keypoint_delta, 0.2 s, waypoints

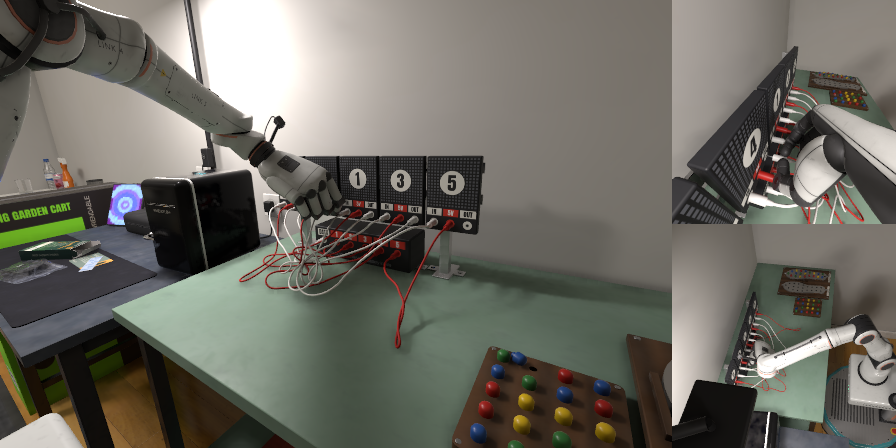R -34 196 767, 30 87 40, 77 3 -63, 0, tips 24 53 155, 26 78 157, 9 63 91, -15 61 81, -31 59 73. Base. Camera 1097, -2 28 96, 100 6 0

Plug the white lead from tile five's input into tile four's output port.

R500499503497499503504499497t500504498i500496498m500500500r500500500l501500500 B500500500
